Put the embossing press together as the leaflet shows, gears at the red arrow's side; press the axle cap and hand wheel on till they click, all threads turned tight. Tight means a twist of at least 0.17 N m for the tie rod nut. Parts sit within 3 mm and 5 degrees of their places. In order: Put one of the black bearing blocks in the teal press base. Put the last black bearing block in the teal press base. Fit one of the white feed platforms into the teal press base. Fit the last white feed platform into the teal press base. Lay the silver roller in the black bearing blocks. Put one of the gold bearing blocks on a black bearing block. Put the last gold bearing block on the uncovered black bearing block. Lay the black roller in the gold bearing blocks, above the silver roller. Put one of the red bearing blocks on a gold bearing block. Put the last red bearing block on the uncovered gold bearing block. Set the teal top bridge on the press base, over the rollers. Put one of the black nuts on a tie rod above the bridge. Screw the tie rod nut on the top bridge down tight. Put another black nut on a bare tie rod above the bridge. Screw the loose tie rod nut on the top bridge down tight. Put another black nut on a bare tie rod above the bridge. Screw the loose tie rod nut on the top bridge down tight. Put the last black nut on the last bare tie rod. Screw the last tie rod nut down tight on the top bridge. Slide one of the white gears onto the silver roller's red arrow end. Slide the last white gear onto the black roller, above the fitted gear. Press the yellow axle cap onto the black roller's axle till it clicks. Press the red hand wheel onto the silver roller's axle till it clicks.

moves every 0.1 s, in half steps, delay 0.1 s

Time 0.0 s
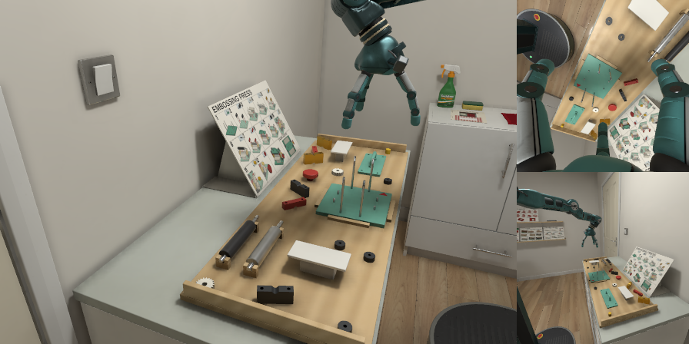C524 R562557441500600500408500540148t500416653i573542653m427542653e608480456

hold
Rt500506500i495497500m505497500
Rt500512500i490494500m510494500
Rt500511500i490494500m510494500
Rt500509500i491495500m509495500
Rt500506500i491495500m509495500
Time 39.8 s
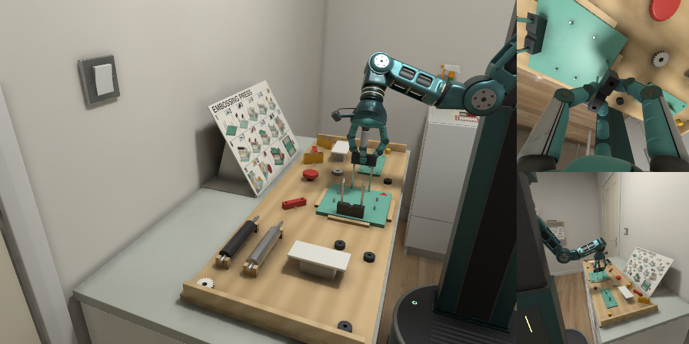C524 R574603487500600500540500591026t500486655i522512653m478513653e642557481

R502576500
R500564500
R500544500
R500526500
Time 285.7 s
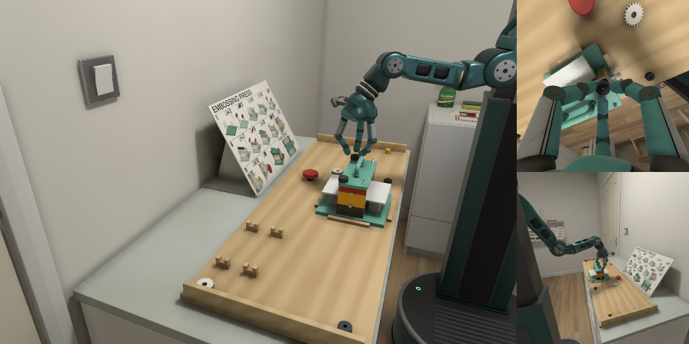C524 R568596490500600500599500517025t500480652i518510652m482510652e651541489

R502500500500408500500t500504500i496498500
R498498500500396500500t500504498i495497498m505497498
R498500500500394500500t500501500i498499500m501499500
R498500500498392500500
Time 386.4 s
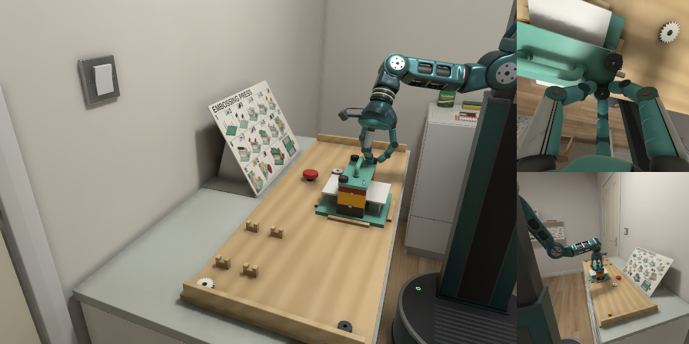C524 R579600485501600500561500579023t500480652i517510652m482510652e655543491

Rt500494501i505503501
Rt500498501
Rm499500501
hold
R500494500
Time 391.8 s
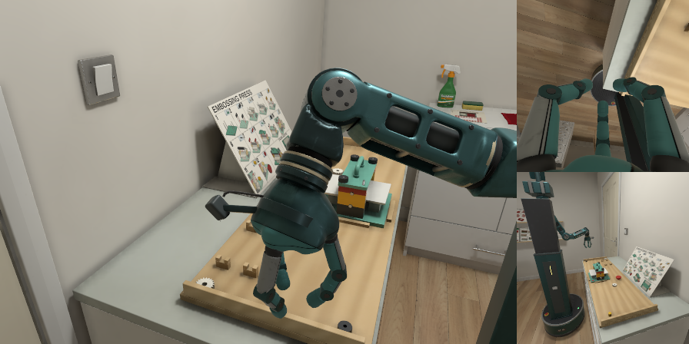C524 R510586339500600500564500577036t500473653i523513653m477513653e585542339

B500500443
B500500437
B500500432
R500500502 B500500427
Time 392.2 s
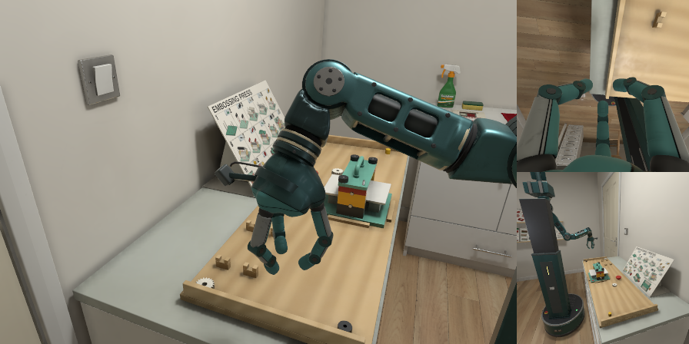C524 R511586363500600500578500563036t500473653i523513653m477513653e584542350

B500500423
B500500421
B500500420
B500500421
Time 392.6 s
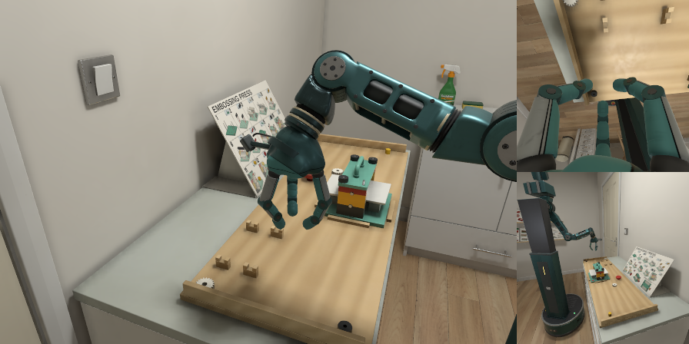C524 R517586392500600500590499543036t500473653i523513653m477513653e585542362

B500500422
B500500425
B501500428
B501500434
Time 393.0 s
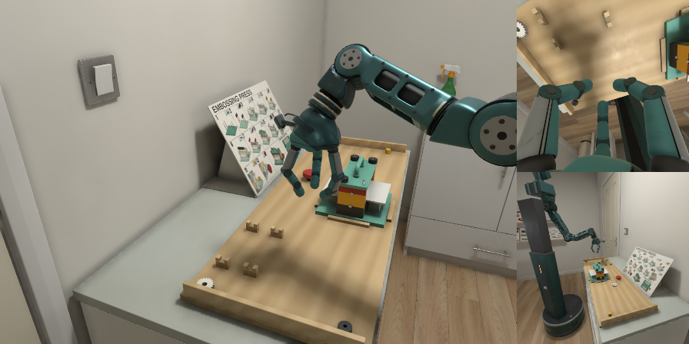C524 R531586417500600500598500521036t500473653i523513653m477513653e589542372

B500500439
B500500447
R500500498 B500500454
B500500463
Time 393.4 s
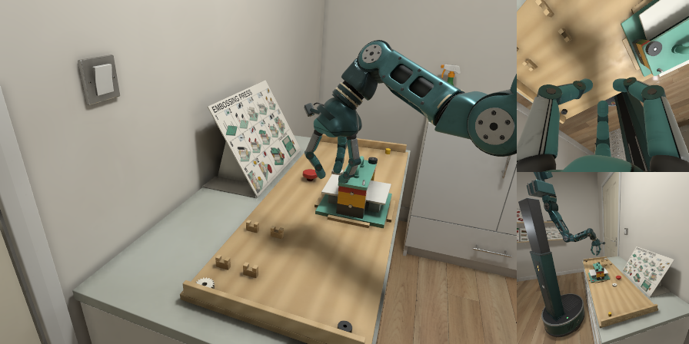C524 R544586434500600500600500503036t500473653i523513653m477513653e594542379

B500500472
B500500482
R498500498 B500500492
hold
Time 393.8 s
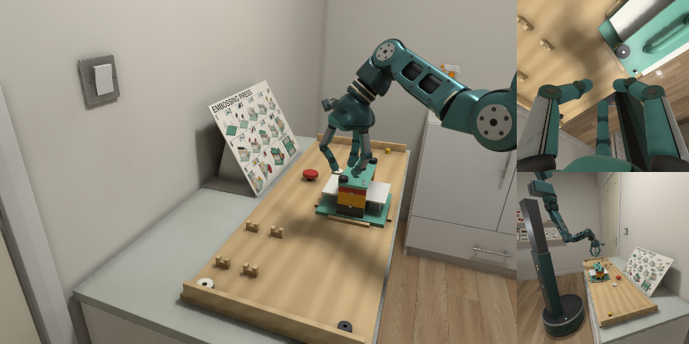C524 R551586440500600500600500495036t500473653i523513653m477513653e595542381

hold
R495510473500498500500 B500500500
R491520447
R487530424500496500500
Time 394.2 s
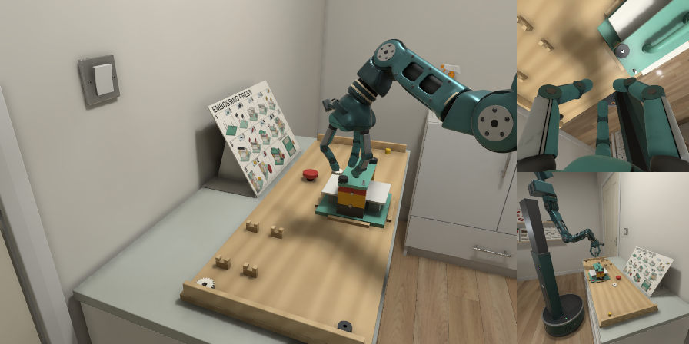C524 R550587438500600500600500496036t500473653i523513653m477513653e596543379

R483534408500494500500
R481536402500494500500
R483536404500494500500
R483538404500494500500
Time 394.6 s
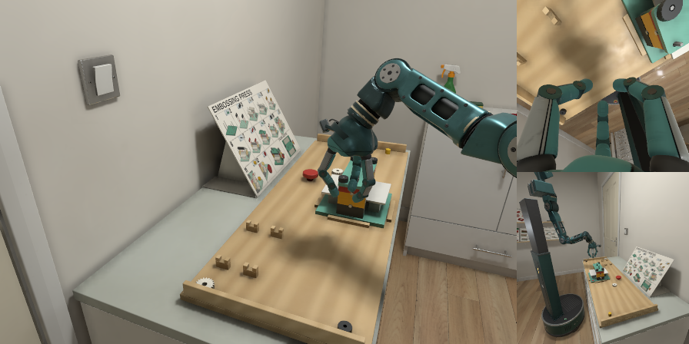C524 R546595417501600500600499500036t500473653i523513653m477513653e601549361

R483538404500494500500
R481538404498494502500
R481538404498494502500
R483538404500494500500
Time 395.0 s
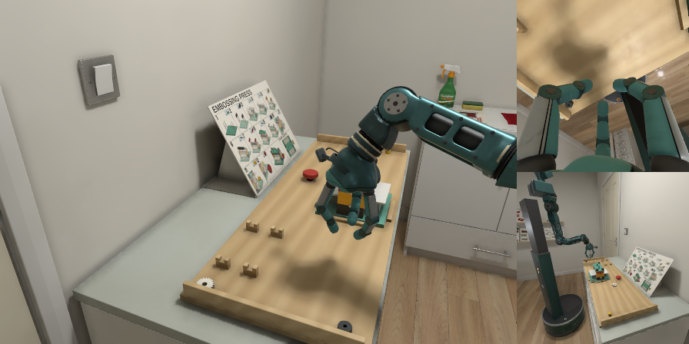C524 R542604395501600500600499505036t500473653i523513653m477513653e608551349

R483536404500494500500
R481536404498494502500
R483538406498494502500
R487534424
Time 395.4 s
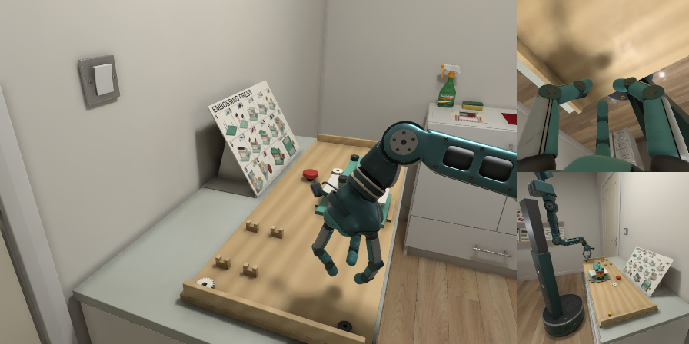C524 R539612374501600500600499509036t500473653i523513653m477513653e615551345

R489526445500498500500
R493514469
R499506490498498502500
hold
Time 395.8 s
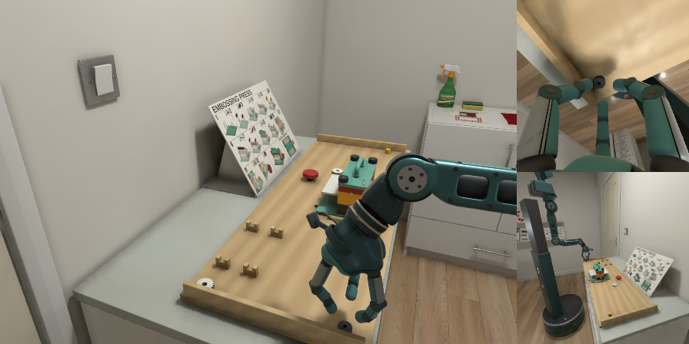C524 R537616364501600501599499511036t500473653i523513653m477513653e616551344

hold
R500512500
R500526500
R500534502
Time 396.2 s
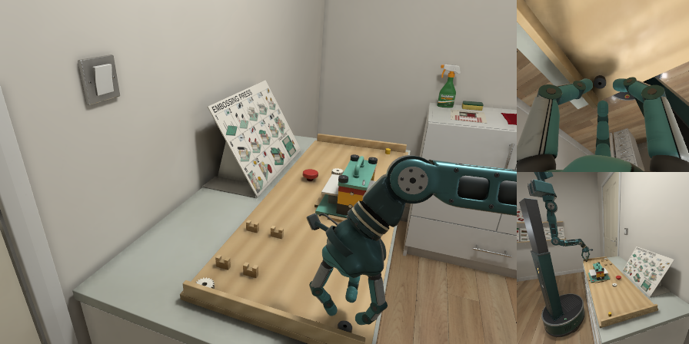C524 R537618364500600500599500511036t500473653i523513653m477513653e616551344

R500536502
R500530500
R500520500
hold
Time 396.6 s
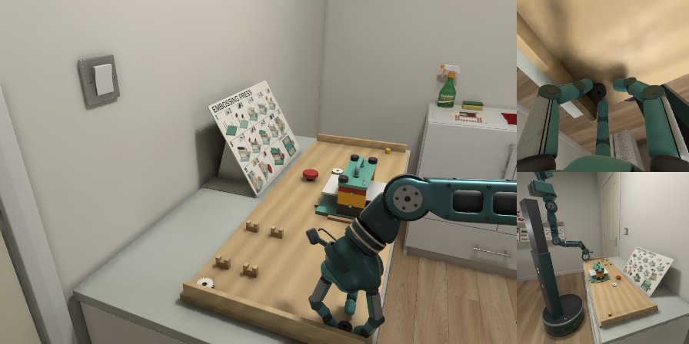C524 R537626364500600500599500511036t500473653i523513653m477513653e614551345

hold
hold
Rt500503500i497499500m503498500
Rt500505500i496497500m505497500
Rt500505500
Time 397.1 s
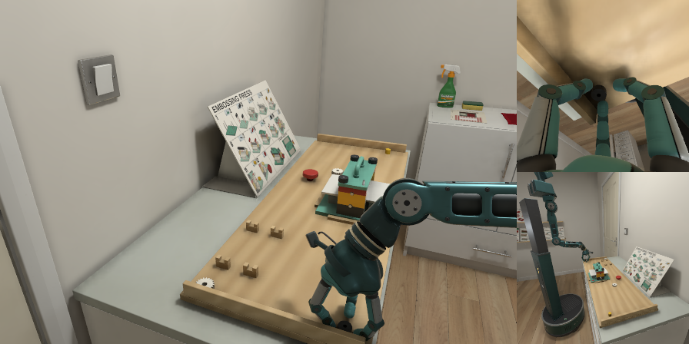C524 R537626364500600500599500511034t500475653i522513653m478513653e615551345

Rt500505500i495497500m505497500
Rt500505500i495497500m505497500
Rt500501500m501499500
Ri495497500
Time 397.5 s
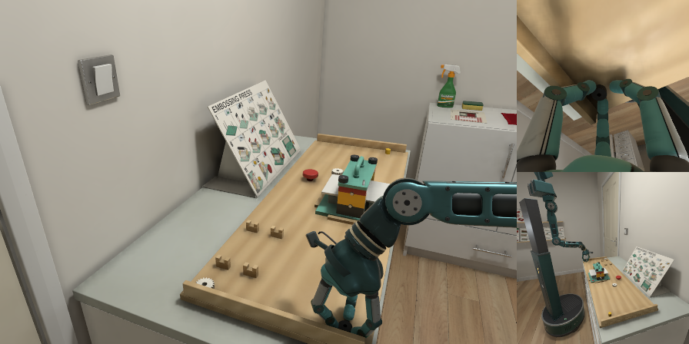C524 R537626364500600500599500511024t500479653i517510653m482511653e615551345

Rt500499499i495497500
Ri495497500
Ri495497500
Ri495497500
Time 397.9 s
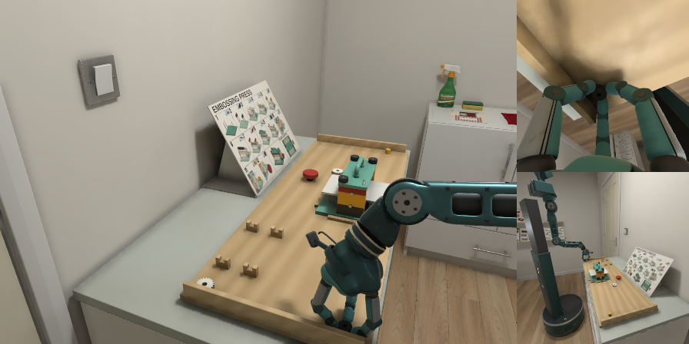C524 R537626364500600500599500511021t500478653i511506653m482511653e615551345

Rt500502499i497498498m504498498
Rt500506498i493496496m509495496
Rt500510496i490494493m514492493
Rt500508497i493496496m510494495
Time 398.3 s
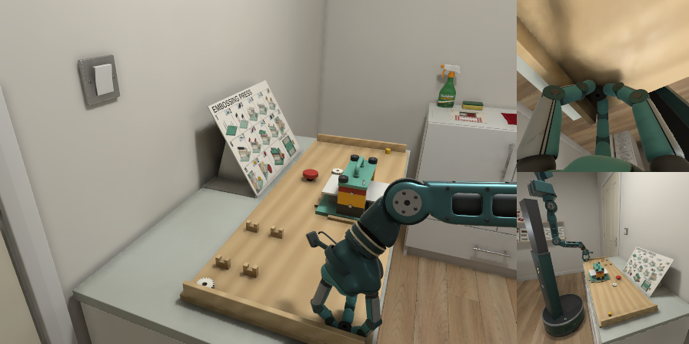C524 R537626364500600500599500511016t500479652i508505652m483510652e615551345

Rt500508497
Ri495497497m509494496
Rm509494496
Rm509494496
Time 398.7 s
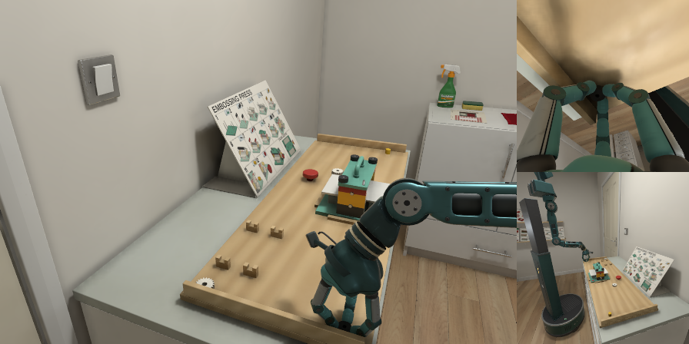C524 R537626364500600500599500511015t500479652i507504651m484509652e615551345

R500498500m509493495
R500482500i495496496m509493495
R500462502m509493495
R505448515500498500500i495496497m509493496
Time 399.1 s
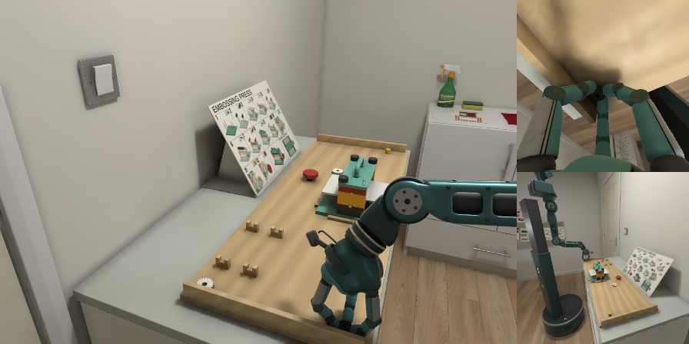C524 R537625364500600500599500512015t500479652i507504651m484509652e615551345

R513442533500494500500i495496497m509493495
R520450558500488500500i495496497m509492495
R526462581500482500500t500510496i493495496m511491494
R529468591500480498500t500511495i492494495m512490493
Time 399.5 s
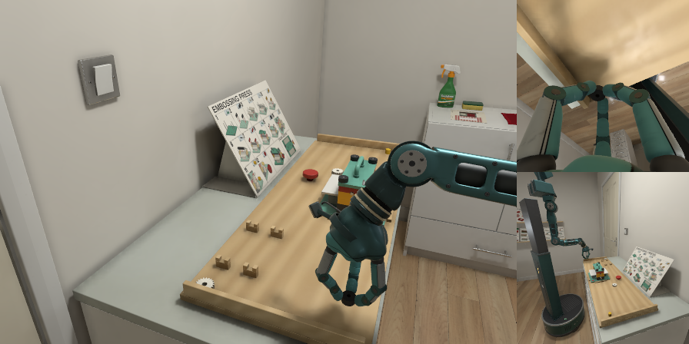C524 R540612374499600500598501518015t500479652i508504651m484509652e614551344

R531468595500478498500i491494495m512490493
R533470596500478498500i492494495m512490493
R533470594500480498500i492494495m512489493
R531470593500480498500i492494495m512489493
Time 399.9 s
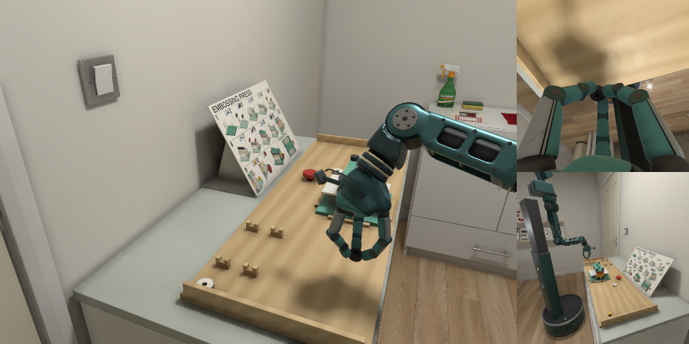C524 R546606392500600500595501532015t500480652i507504651m484509652e609551349

R531470595500478498500i492494495m512489493
R533470598500478498500i492494495m512489492
R533470596500480500500i492494495m512489492
R531468593500480500500i493494495m512489492
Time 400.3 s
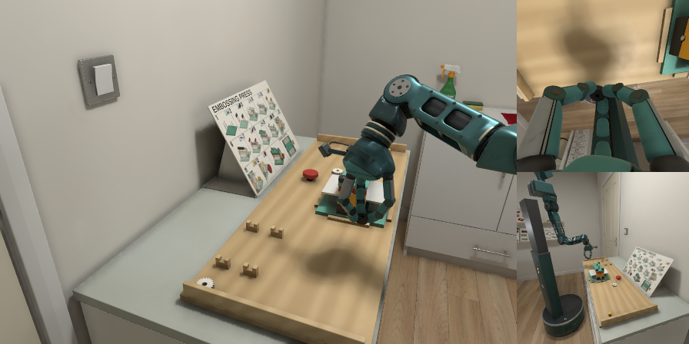C524 R554598415500600500587501549015t500480652i507504651m484509652e600547368

R531468593502480498500t500507497i497497498m508491495
R527470595504482498500i497497499m508491496
R523472597506486501500t500509496i497497498m508491495
R521472596506488503500i496496497m508491495
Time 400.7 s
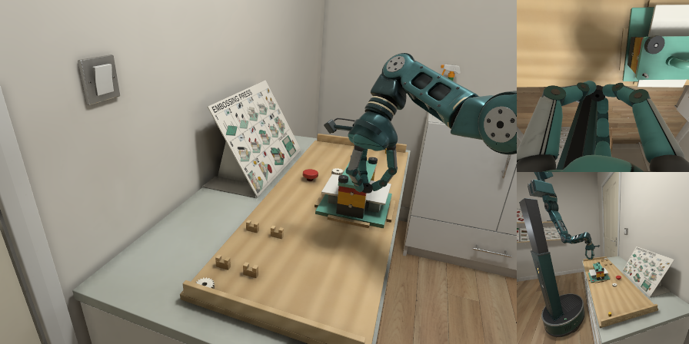C524 R560593434499600501580500560015t500479652i508504651m484509652e598542382

R521474592506488501500i497496497m508491495
R520478580506488499500i497497498m508491495
R516482562504490500500t500510496i496496497m509490494
R509488533504494500500t500509496i497497498m508491495
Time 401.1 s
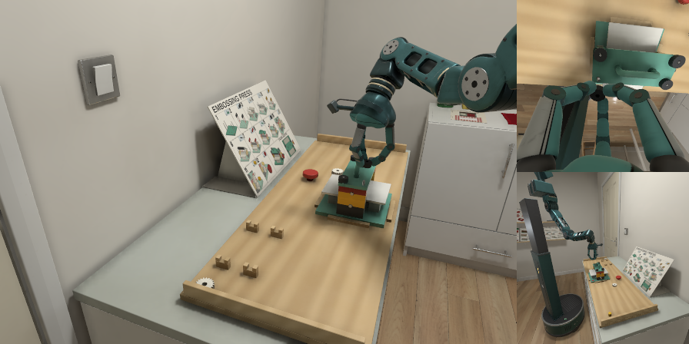C524 R565587456498600505574498568015t500480652i508504651m484509652e597528402

Ri497497498m508491495
Ri498497498m508491495
Ri498497499m508490495
Ri498497499m508490495
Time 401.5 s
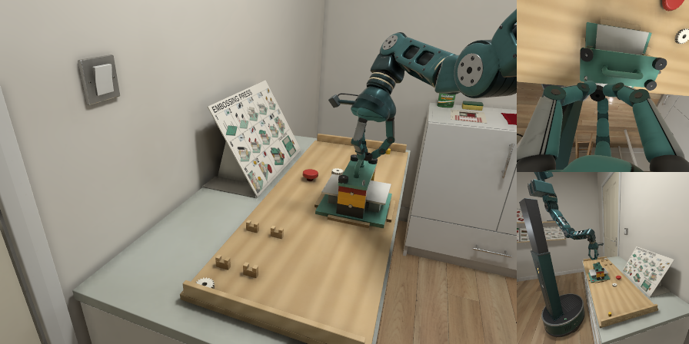C524 R566586458498600506572497569015t500480652i508505651m484509652e597528403

Ri498497499m508490495
Ri497496498m508490495 B500500502
Rt500510496i497496498m508490495 B500500509
Ri497496498m509490495 B500500519
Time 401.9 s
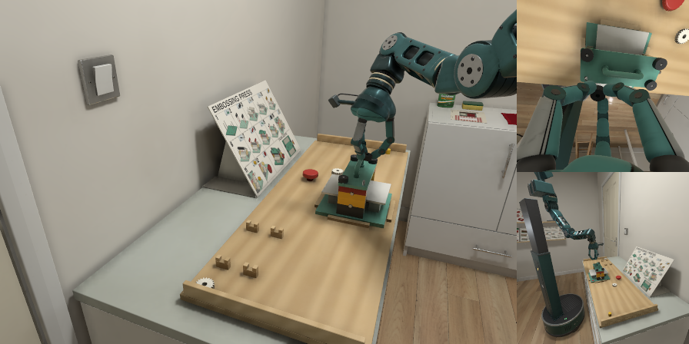C524 R565586458498600506572497569016t500480652i508505652m484509652e596528403

Ri497496498m509489495 B500500529
Ri497496497m509489494 B500500537
Ri497496498m509489494 B500500546
Ri497496498m509489494 B500500553
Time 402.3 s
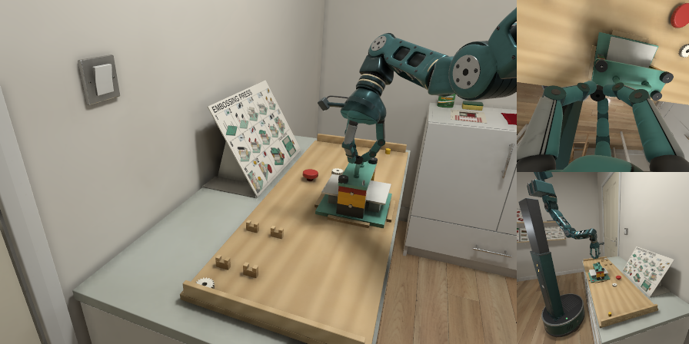C524 R555586451497600506565497576015t500480652i508504651m484509652e591528398

R498500498i497496498m509489494 B500500560
Ri497496498m509489494 B500500566
Ri497496498m509489494 B500500571
Ri497496498m509489494 B500500576
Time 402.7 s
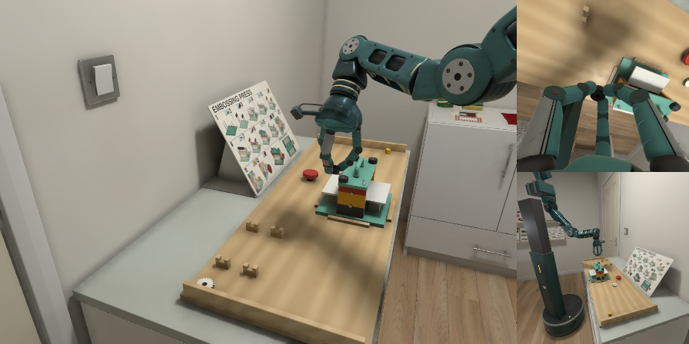C524 R537586435496600505550497587015t500480652i508505652m484509652e581528389

Ri497496498m509489494 B500500578
Ri497496498m509489494 B500500579
Ri498496498m509489494 B500500579
Ri498496498m509489494 B500500579
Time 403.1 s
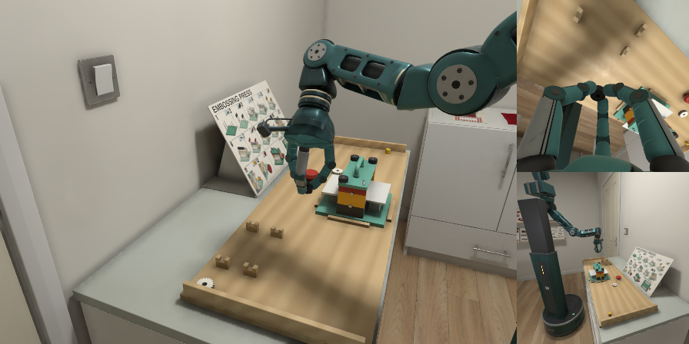C524 R521586413495600504531497595015t500480652i508505652m484509652e575528379

Ri498496498m509489494 B500500577
Ri498496499m509489494 B500500574
Ri498496499m509489494 B500500569
Ri497496498m510489493 B500500563
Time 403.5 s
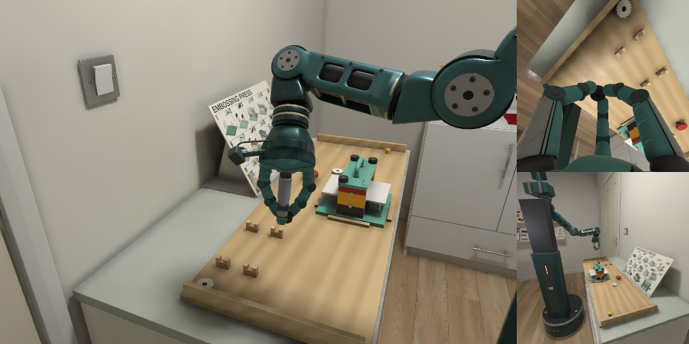C524 R509586385494600503507497600015t500480652i508505652m484509652e570528365

Rt499511495i497496497m510489493 B500500557
Ri497495497m510489493 B500500550
Ri497495498m510489494 B500500542
Rt499510495i497496498m510488493 B500500533
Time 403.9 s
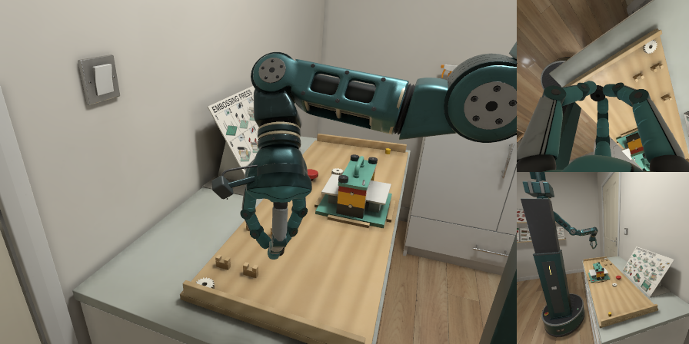C524 R505586361494600502488497599015t500480652i508504651m484509652e567528352

R500500502i497496498m510488493 B500500524
Rt499510496i497496498m510488494 B500500515
R500498504t499510496i497495498m510488494 B501500506
Ri497495498m510488494 B505500500
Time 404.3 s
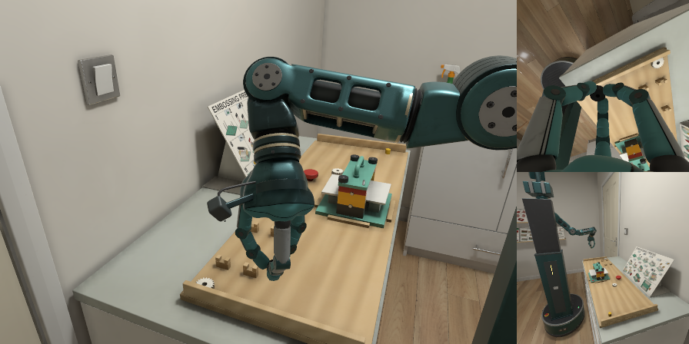C524 R504586353494600502481497598015t500480652i508505652m484509652e567528349

R500500500t499511495i497495498m510488493 B510500499
Rt499511495i497495498m510488493 B508500499
Rt499511495i497495498m510488493 B503500497
Rt499511495i497495497m510488493 B500500490
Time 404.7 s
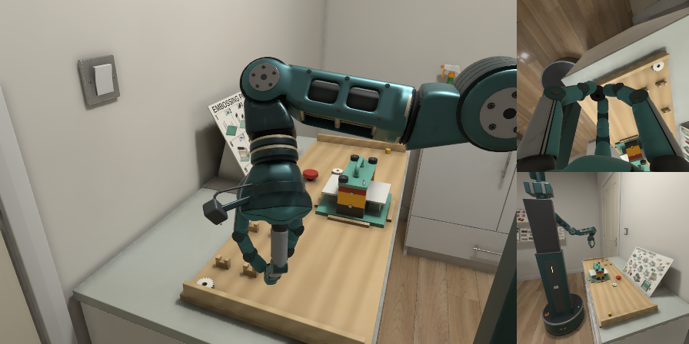C524 R503586350494600502481497598015t500480652i508504652m484509652e566527347

Rt499511495i497495497m510488493 B500500480
R503498508t499511495i497495497m510488493 B500500470
Ri498495498m510488493 B500500462
Rt499510495i498495498m510488493 B500500454
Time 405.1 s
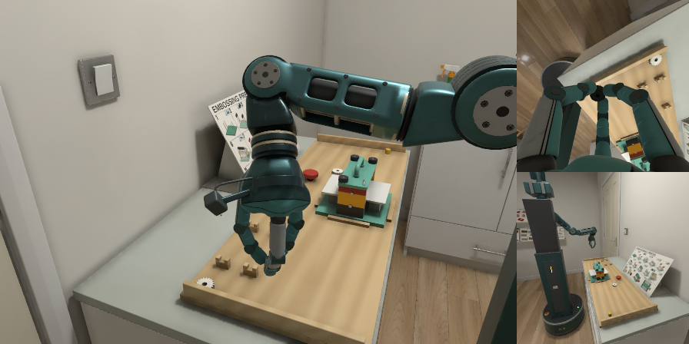C524 R504586360494600502488497599015t500480652i508504651m484509652e566528352

Ri498495498m510488493 B500500446
R500500500i498495498m510488493 B500500439
Ri498495498m510488494 B500500433
Rt499511496i498495498m510488494 B500500428
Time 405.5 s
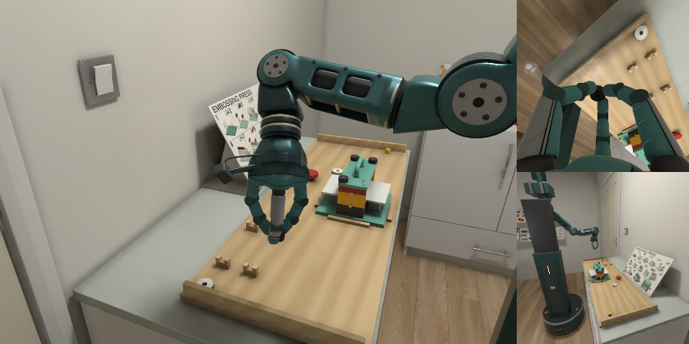C524 R508586381494600503505497600015t500480651i508504651m484509652e568527364

R502500502t499511496i498495498m510488494 B500500425
Ri498495498m510488493 B500500423
Rt499511495i498495498m510488493 B500500421
Ri498495498m510488493 B500500420
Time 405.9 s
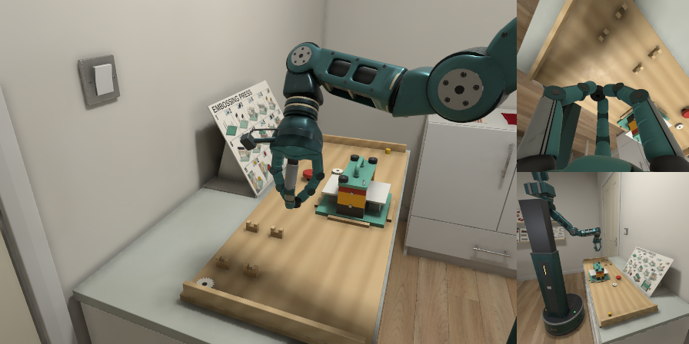C524 R517586405495600504525497597015t500480652i508504651m484509652e572527374

Rt499510495i498495498m510488493 B500500420
Rt499510495i498495498m510488493 B500500422
Rt499510495i498495498m510488493 B500500426
Ri498495498m510488493 B500500431
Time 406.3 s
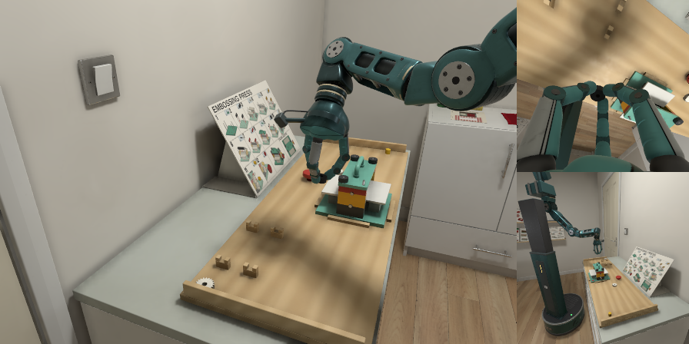C524 R535586431496600505548497588015t500480652i508505651m484509652e581527387

Ri498495498m510488493 B500500436
Ri498495498m510488493 B500500442
Ri498495498m510488493 B500500449
Ri498495498m510488493 B500500458
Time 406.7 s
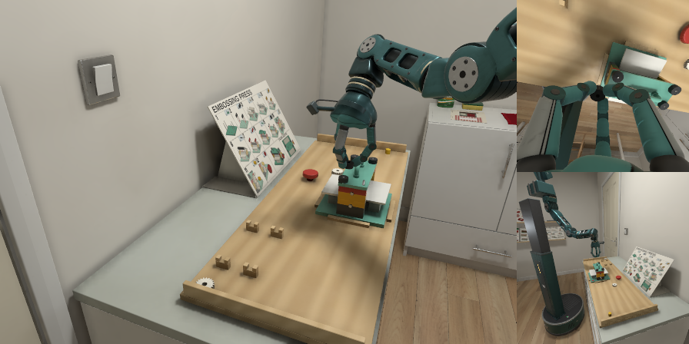C524 R554586448497600506565497576015t500480651i508505651m484509652e590527396

Rt499510496i498495498m510488494 B500500466
R498500498t499510496i498495498m510488494 B500500475
Ri498495498m510488493 B500500485
R496498498t499511495i498495498m510488493
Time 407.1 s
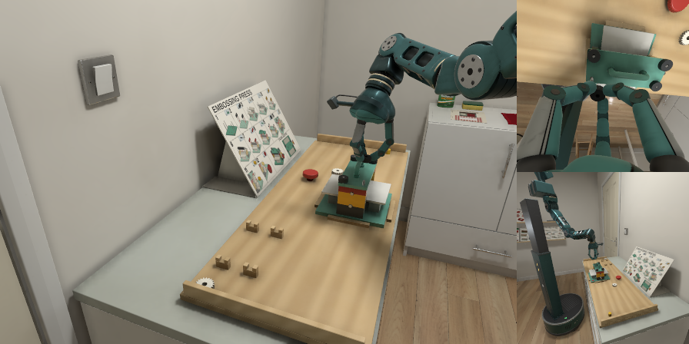C524 R565586456498600506573497569015t500480652i508505651m484509652e596528400

Rt499511495i498495498m510488493
Rt499511495i498495498m510488493
Rt499511495i498495498m510488493
Rt499511495i498495498m510488493
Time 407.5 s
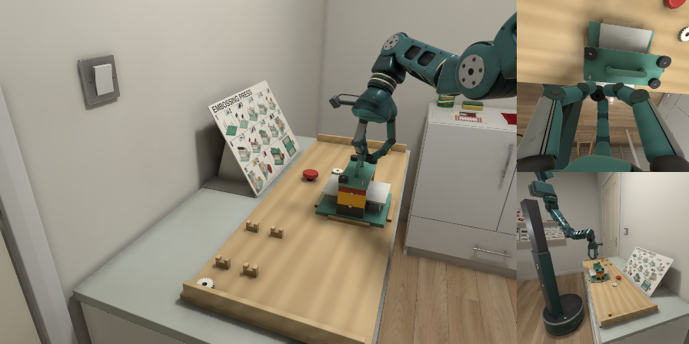C524 R566586456498600506573497568015t500480652i508505651m484509652e596528401

Ri498495498m510489493
Ri498495498m510489493
Ri498495498m510489493
Ri498495498m510489494
Ri498495498m510489494
R500502498i498495498m510489494
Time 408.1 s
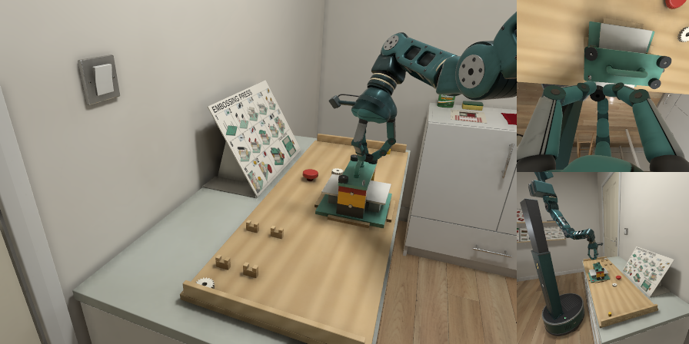C524 R566586456498600506573497568015t500480652i508505651m484509652e596528401

R495510489496496498500t499511495i498495498m510488494
R490522483492492497500t499511495i498495498m510488493
R490532483492492497500t499511495i498495498m510488493
R493534487494494497500t499511495i498495498m510488493
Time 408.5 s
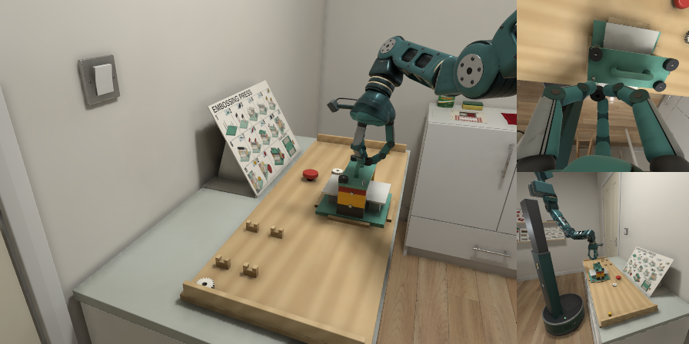C524 R565588454499600503571498570015t500480651i508505651m484509652e595527401

R497522494t499510496i498495498m510488494
R498506498t499510496i498495498m510489494
Ri498495498m510489494
Rt499511495i498495498m510488494
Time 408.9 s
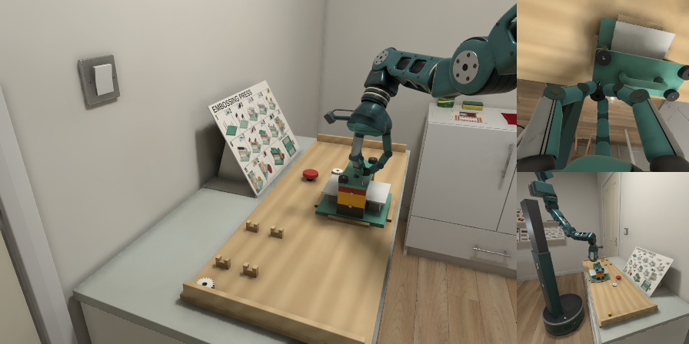C524 R564593452500600501569499572015t500480652i508505651m484509652e594526402

R500502500t499511495i498495498m510488494
R500512500t499511495i498495498m510488494
R498520502498500502500t499511495i498495498m510488493
R500518502t499511495i498495498m510488493
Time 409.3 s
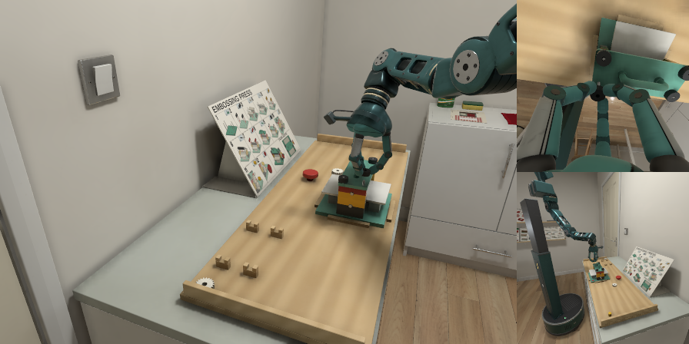C524 R564594452500600501569499572015t500480652i508505651m484509652e594526402

R500514500500500500500t499511495i498495498m510488493
R500512500i498495498m510488493
R500512500t499510496i498495498m510488494
R500510500t499510496i498495498m510489494
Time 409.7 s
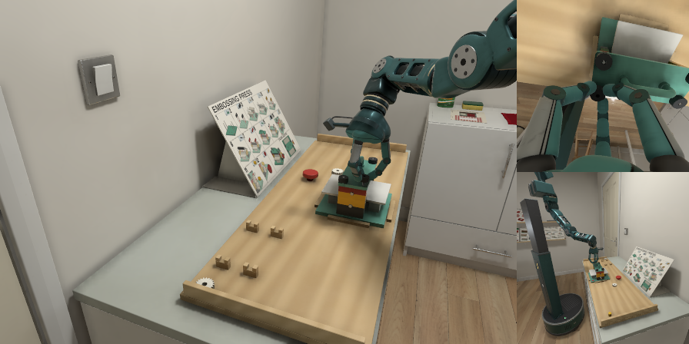C524 R564598453500600500569500572015t500480652i508505651m484509652e593524404

R500508500t499511495i498495498m510488493
R500504500t499512495i498494498m511488493
Rt499512495i498494498m511488493
Rt499512495i497494498m511488493
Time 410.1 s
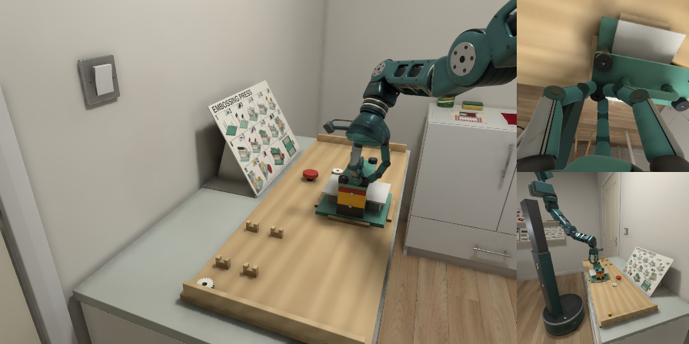C524 R564599452500600500569500572015t500480652i508504651m484509652e593523404

Rt499511495i497494498m511487493
R500502500500502500500t499511495i497494498m511487493
R500500500500516500500t499511495i497494497m511487493
R502500500500530500500t499512495i497494497m511487493
